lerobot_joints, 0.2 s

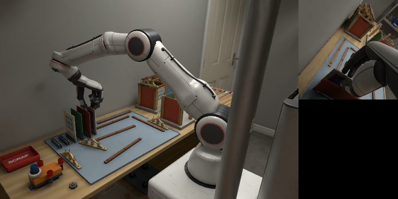R joints -15 44 67 -66 99 85, 729 42 145, 0 0 -100, -2 -100 0, 16, tips 21 47 177, 33 85 178, 9 85 177, -14 57 94, -30 56 84. Torso joints 580. Base. Camera -208 623 616, 63 -69 -36, -73 -68 4
{"j1.pos": -15.0, "j2.pos": 43.9, "j3.pos": 67.0, "j4.pos": -65.8, "j5.pos": 98.9, "j6.pos": 84.9, "grip.pos": 12, "thumb_x.pos": 21.1, "thumb_y.pos": 47.5, "thumb_z.pos": 176.9, "index_x.pos": 33.2, "index_y.pos": 85.4, "index_z.pos": 177.9, "middle_x.pos": 9.2, "middle_y.pos": 85.0, "middle_z.pos": 177.4, "ring_x.pos": -13.8, "ring_y.pos": 56.9, "ring_z.pos": 93.6, "little_x.pos": -30.2, "little_y.pos": 55.9, "little_z.pos": 84.3, "t1.pos": 580.0, "forward.pos": 0.0, "left.pos": 0.0, "turn_left.pos": 0.0}

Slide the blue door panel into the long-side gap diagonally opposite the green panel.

{"j1.pos": -15.0, "j2.pos": 43.9, "j3.pos": 67.0, "j4.pos": -65.8, "j5.pos": 98.9, "j6.pos": 84.9, "grip.pos": 4, "thumb_x.pos": 21.1, "thumb_y.pos": 53.5, "thumb_z.pos": 176.9, "index_x.pos": 33.2, "index_y.pos": 80.4, "index_z.pos": 177.9, "middle_x.pos": 9.2, "middle_y.pos": 81.0, "middle_z.pos": 178.4, "ring_x.pos": -13.9, "ring_y.pos": 57.3, "ring_z.pos": 93.5, "little_x.pos": -30.2, "little_y.pos": 55.9, "little_z.pos": 83.6, "t1.pos": 580.0, "forward.pos": 0.0, "left.pos": 0.0, "turn_left.pos": 0.0}
